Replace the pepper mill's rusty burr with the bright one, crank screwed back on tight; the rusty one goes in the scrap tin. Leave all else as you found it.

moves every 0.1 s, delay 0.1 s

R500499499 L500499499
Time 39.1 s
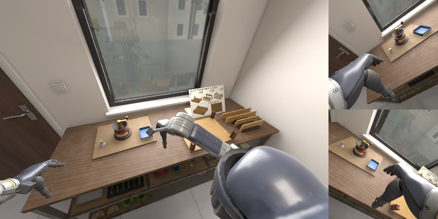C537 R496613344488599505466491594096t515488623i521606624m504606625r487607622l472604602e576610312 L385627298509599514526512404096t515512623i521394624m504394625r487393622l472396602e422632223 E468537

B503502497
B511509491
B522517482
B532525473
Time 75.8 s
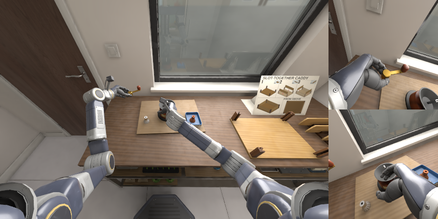C546 R494627372438565544558500581042t515518624i523575625m506575625r490540566l479539560e573617286 L442611394568564536547500412020t515472624i521436626m504438625r488443622l472441609e436619286 E500546

R466523499499491498500e486494512
R471520499498492498500
R479515499499494498500
R486510500500496499500
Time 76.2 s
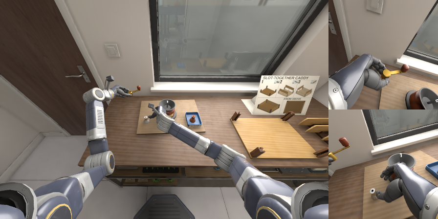C546 R478637372435569533546500589042t515518624i523575625m506575625r490540566l479539560e566615291 L442611394568564536547500412020t515472624i521436626m504438625r488443622l472441609e436619286 E500546

R493504499
hold
R501499499500500500500
Lt503478493m501506498
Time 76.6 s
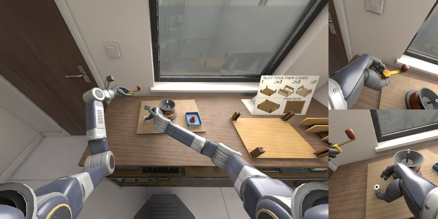C546 R474640372435569531543500590042t515518624i523575625m506575625r490540566l479539560e564614292 L442611394568564536547500412020t515472624i521436626m504438625r488443622l472441609e436619286 E500546

R501501499t500502500
R497508501t500501500i500499500
R493515503t500504500i500496500m500496500
R491519504t500505500i500495500m500495500
R490519504i500495500m500495500
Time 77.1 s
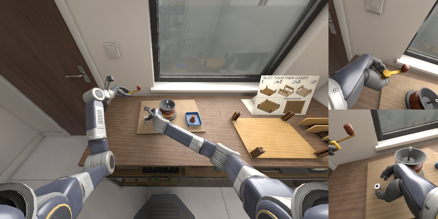C546 R472644373435569531543500590040t515519624i523574625m506575625r490540566l479539560e562614292 L442611394568564536547500412020t515472624i521436626m505438625r488443622l472441609e436619286 E500546

R491515504t500504500i500495500m500495500
R493510503500500500500t500504500i500495500m500495500e492495506
R497505501t500504500i500495500m500495500e496496505
Rt500504500i500495500m500495500
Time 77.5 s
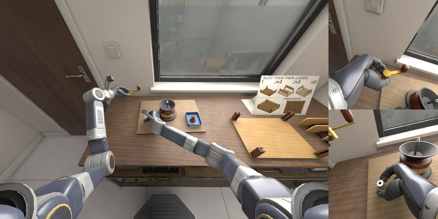C546 R468651375435569531543500590028t515525624i523568625m506568625r490540566l479539560e557614294 L442611394568564536547500412020t515472624i521436626m505438625r488443622l472441609e436619286 E500546

Rt500505500i500495500m500495500
Rt500505500i500495500m500495500
Rt500505500i500495500m500495500
Rt500502499i500498499m500499499
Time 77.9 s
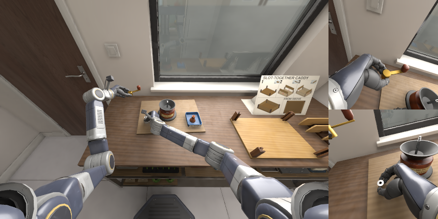C546 R468651375435569531543500590018t515529625i524563626m506562626r490540566l479539560e557614294 L442611394568564536547500412020t515472624i521436626m505438625r488443622l472441609e436619286 E500546

Rt501508497i499497498m500497498r500500499l500500498
Rt501513496i499495498m500495497r500500497
Rt501514496i499494498l501500497
Rm500494497r500500497
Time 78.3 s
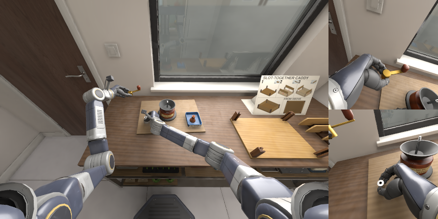C546 R468651375435570531543500590016t515530624i523562625m506562625r490540565l479539558e557614294 L442611394568564536547500412020t515472624i521436626m505438625r488443622l472441609e436619286 E500546

Ri499493498r500500497l501501497
hold
Ri499494498m499494498r500500497l500500498
R502498500r500501497l500500498
hold
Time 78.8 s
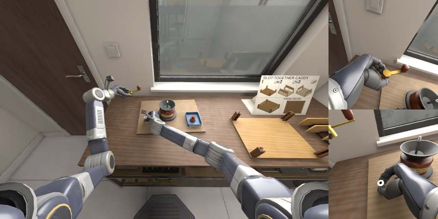C546 R468651375435570531543500590015t515530624i524561625m506561625r490540560l479540555e557614294 L442611394568564536547500412020t515472624i521436626m505438625r488443622l472441609e436619286 E500546

Rr500501497l500501498
hold
hold
R501484498r500501499l500501499
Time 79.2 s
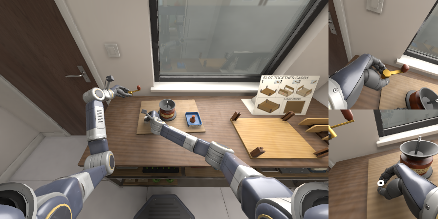C546 R468651375435570531543500590015t515531624i524561625m506561625r490541557l479541552e557614294 L442611394568564536547500412020t515472624i521436626m505438625r488443622l472441609e436619286 E500546

R502468499
R506457501500501500500
R511453502500502501500e509487510
R519453506501504502500e512487510
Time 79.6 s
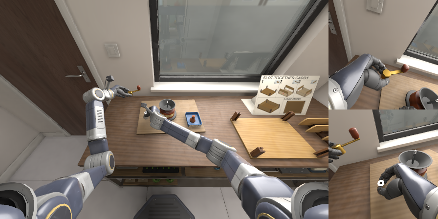C546 R470637376435569531544500590015t514531624i524561625m506561625r490542556l478542551e559612296 L442611394568564536547500412020t515472624i521436626m505438625r488443622l472441609e436619286 E500546

R526457509502505502500e513490507
R530460511501506502500e513491505
R532464513501507502500e512490505
R536475515500508500500e513492504
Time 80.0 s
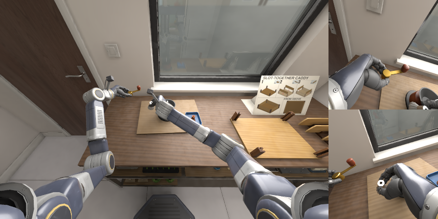C546 R481619381436567538551500586015t514531624i524561625m506561625r490542556l478542551e565607299 L442611394568564536547500412020t515472624i521436626m505438625r488443622l472441609e436619285 E500546

R541485517499509499500e513493502
R540493517499509499500e512495501
R536496516499508498500e509495501
R528498512499506498500e506496501
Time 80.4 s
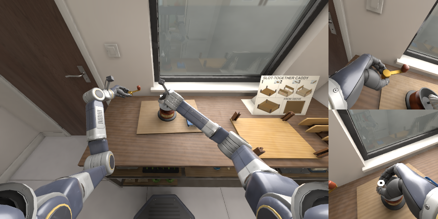C546 R499613389443568545562501578015t514531624i524561625m506561625r490542556l478542551e570604300 L442611394568564536547500412020t515472624i521436626m505438625r488443622l472441609e436618285 E500546

R519498508500504499500e504497501
R510499504500503500500
R503498500
Rt503513496i499493498r499501499
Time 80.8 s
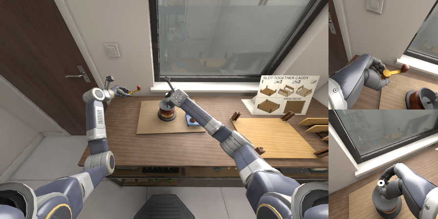C546 R506613393446570548567501575015t514531624i524561625m506561625r490542556l478542551e573603300 L442611393568564536547500412020t515472624i521436626m505438625r488443622l472441609e436619285 E500546

hold
hold
hold
R500499498
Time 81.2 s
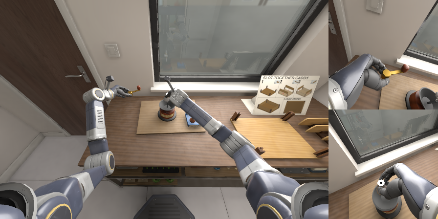C546 R506613392446569548567500575015t515531624i524562625m506561625r490543556l478542551e573603300 L442611394568564536547500412020t515472624i521436626m505438625r488443622l472441609e436619285 E500546

hold
R500499498
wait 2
R500500499499500497500
R501501500497500493500
R501502500496500491500
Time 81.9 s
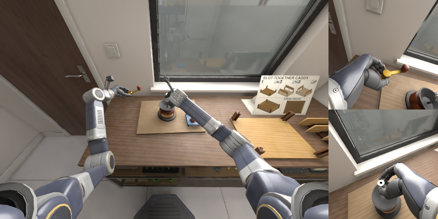C546 R505614392448572547566499575015t515531624i524562625m506561625r490543556l478542551e572603300 L442611394568564536547500412020t515472624i521436626m505438625r488443622l472441609e435619285 E500546

R501504499497500493500 Lt504479494
R500504498
R501505498
R501505499
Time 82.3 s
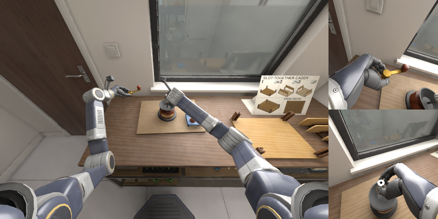C546 R506616392455577544566496575014t515531624i524562625m506561625r490543556l478542551e570600302 L442611393568564536547500412020t516472625i521436626m505438625r488443622l472441609e436619285 E500546

R501504499
R500503499
R501502499
R501500498
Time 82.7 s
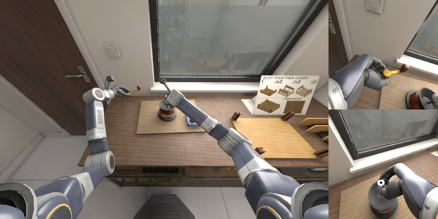C546 R506618393454577544566497575014t515531624i524562625m506561625r490543556l478542551e570601302 L442611394568564536547500412020t516472625i521436626m505438625r488443622l472441609e436619285 E500546

hold
hold
R500502499
R500507499
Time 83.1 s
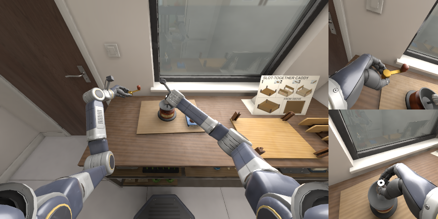C546 R506618393454577544566496575014t515531624i524562625m506561625r490543556l478542551e570602301 L442611394568564536547500412020t516472625i521436626m505438625r488443622l472441609e436619285 E500546

R500512498
R501515498e501504497
R501516499e501503497 Lt502478493
R500516499t502512497i498492497m501496498e499504497
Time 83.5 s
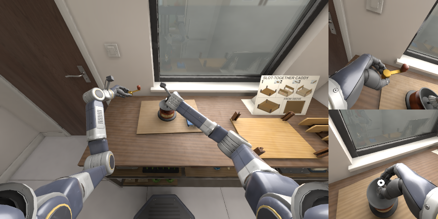C546 R506625393455577544566496575014t515531624i524562625m506561625r490543556l478542551e570603300 L442611394568564536547500412020t516472625i521436626m505438625r488443622l472441609e436619285 E500546

R500513498
R500510498
R500507498
R500505498
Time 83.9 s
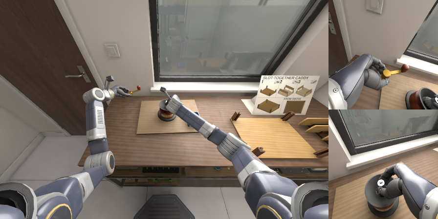C546 R506631393454577544566496575015t515531624i523562625m507561624r490543556l478542551e570606299 L442611394568564536547500412020t516472625i521436626m505438625r488443622l472441609e436619285 E500546

hold
R500501499t501509498i499493498m500497499
Rt500503500i500498500m500499500
Rt500499500i500501500m500501500
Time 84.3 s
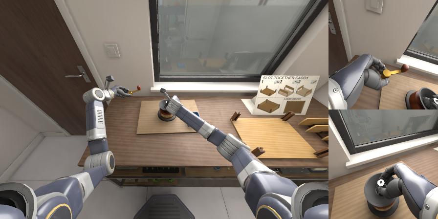C546 R506632393454577544566496575015t515531624i524562625m507561625r490543556l478542551e570606298 L442611394568564536547500412020t516472625i521436626m505438625r488443622l472441609e436619285 E500546

Rt500498500i500502500m500502500
Rt500497500i500503500m500503500
Rt500496500i500504500m500504500
Rt500490500i500511500m500513500r500498504l500499502
Rt500490500i500509500m500511500r500499504l501498505
